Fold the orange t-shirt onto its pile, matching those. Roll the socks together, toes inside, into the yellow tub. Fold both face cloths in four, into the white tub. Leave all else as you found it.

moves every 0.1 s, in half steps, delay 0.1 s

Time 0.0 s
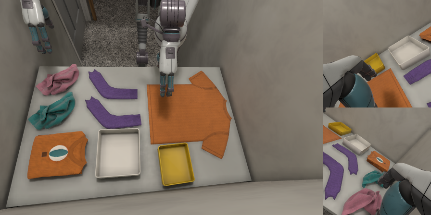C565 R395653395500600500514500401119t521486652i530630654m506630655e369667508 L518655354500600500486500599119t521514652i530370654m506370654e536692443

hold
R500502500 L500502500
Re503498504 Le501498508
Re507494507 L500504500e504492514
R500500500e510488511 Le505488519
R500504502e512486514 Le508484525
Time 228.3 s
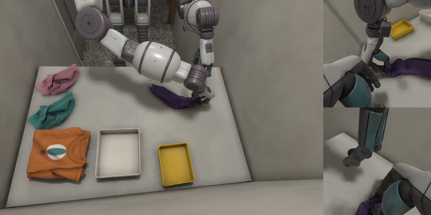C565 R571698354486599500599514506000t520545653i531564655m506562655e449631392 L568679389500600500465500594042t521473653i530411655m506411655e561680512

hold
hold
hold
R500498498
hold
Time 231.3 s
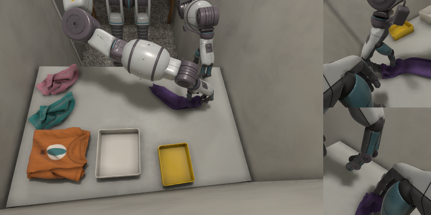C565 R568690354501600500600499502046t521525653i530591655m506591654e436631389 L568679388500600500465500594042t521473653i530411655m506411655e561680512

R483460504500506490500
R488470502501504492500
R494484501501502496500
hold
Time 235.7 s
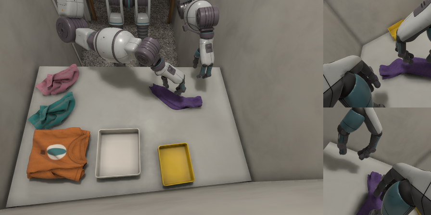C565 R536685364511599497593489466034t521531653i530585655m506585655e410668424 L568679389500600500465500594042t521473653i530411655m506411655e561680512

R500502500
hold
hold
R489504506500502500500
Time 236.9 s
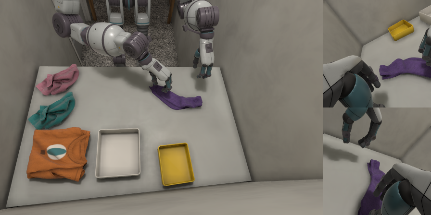C565 R520691370510599494585489448034t521531653i530585655m506585655e398674440 L568678388500600500465500594042t521473653i530411655m506411655e561680512

R470514514500512502500
hold
R496502501
R500500500
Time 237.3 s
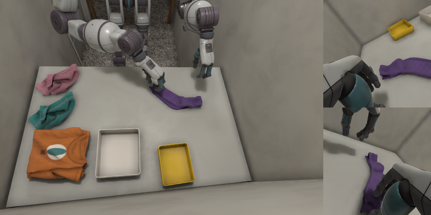C565 R513694373509599493580489441034t521531653i530585655m506585655e393676446 L568678389500600500465500594042t521473653i530411655m506411655e561680512

hold
hold
R504504499
R507510497
R509512497
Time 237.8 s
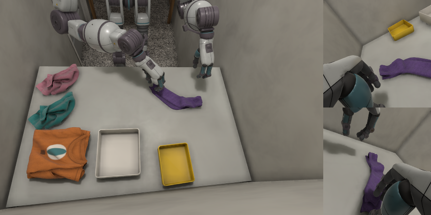C565 R513694373508599493580490441034t521531653i530585655m506585655e393676446 L568678389500600500465500594042t521473653i530411655m506411655e561680512

R509510497
R509510497
R509510497
hold
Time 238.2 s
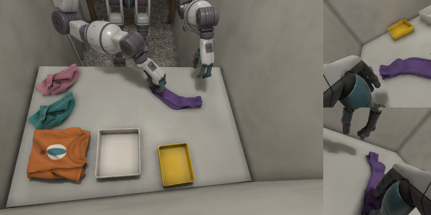C565 R515697372508599494580490441034t521531653i530585655m506585655e395677446 L568678388500600500465500594042t521473653i530411655m506411655e561680512

hold
hold
R500506500
R500512500
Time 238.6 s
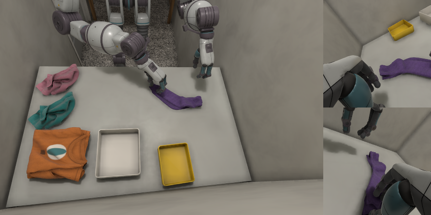C565 R516697372508599493580490441034t521531653i530585655m506585655e395677446 L568678388500600500465500594042t521473653i530411655m506411655e561680512

R500514500
R500512500
R500512500
R500512500
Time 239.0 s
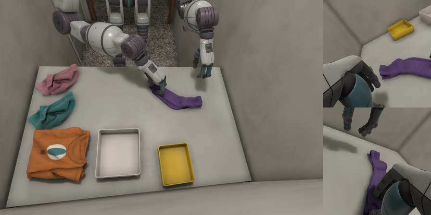C565 R516700372508599494580490441034t521531653i530585655m506585655e395677447 L568678388500600500465500594042t521473653i530411655m506411655e561680512

R498508500
hold
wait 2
R502508498t500503500i500495499m500496499
R503508496t500504500i500494499m500494499
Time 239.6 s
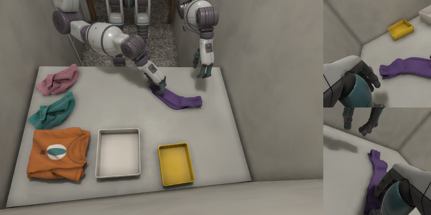C565 R515700372508599494580490441033t521532653i530585655m506585655e395677447 L568679389500600500465500594042t521473653i530411655m506411655e561680512

R505508497i500495500
R505508495t500505500i500496500m500496500
Rt500505500i500496500m500496500
R505508497t500505500i500495500m500496500
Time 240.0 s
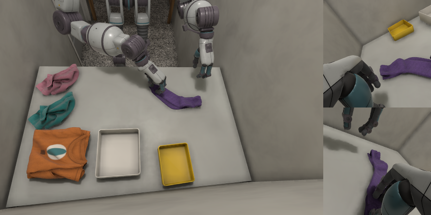C565 R516700372508600494580490441026t521533653i530580654m506579654e396677447 L568678389500600500465500594042t521473653i530411655m506411655e561680512

R505508497t500506500i500496500m500496500
R505508495t501506499i500496500m500496500
R505508495t501507499i500495500m500496500
R505508497t500506500i500495500m500495500
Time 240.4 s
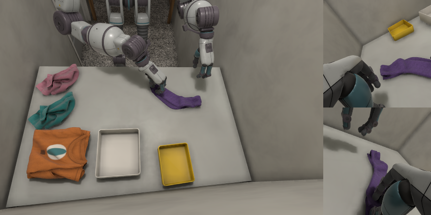C565 R517700371508600494580490441016t521537654i529574654m506575654e397677446 L568678389500600500465500594042t521473653i530411655m506411655e561680512

R505508497t500504500i500495500m500496500
R505508497t500504500i500495500m500495500
R505508497t500505500i500495500m500495500
R505508497t500506500i500494500m500495500
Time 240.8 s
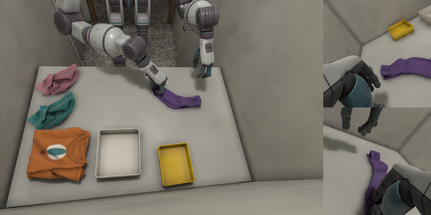C565 R517700371508599494580490441006t521542653i529568655m506569654e397677446 L568678389500600500465500594042t521473653i530411655m506411655e561680512

R503508496t500506500i500494499m500495500
Rt500507500m500495500
Rt501508498i500495498m500498499
Rt502519494i499487495m501494497
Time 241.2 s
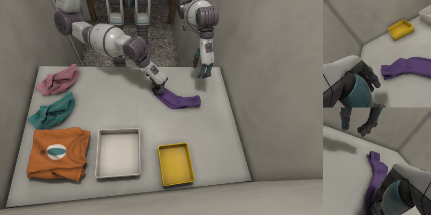C565 R518700371508599494580490441000t521545655i530564655m506563655e398677446 L568678389500600500465500594042t521473653i530411655m506411655e561680512

Rt503529489i499481492m501491495
Rt504532487i499478491m501490495
hold
hold
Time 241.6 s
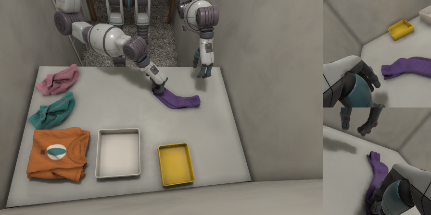C565 R518700371508599494580490441000t521547654i531563655m506562654e398677446 L568678389500600500465500594042t521473653i530411655m506411655e561680512

hold
hold
R503502496504500503500
R505496495507500507500
R507488493508500511500
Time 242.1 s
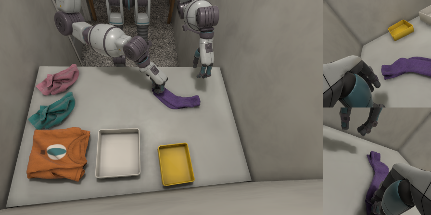C565 R518700370507600495580492441000t520547654i529562655m506561654e398677445 L568678389500600500465500594042t521473653i530411655m506411655e561680512

R509480493508500513500
R509476493510500516500
R511476492514500516500
R514478488515500521500e542470436
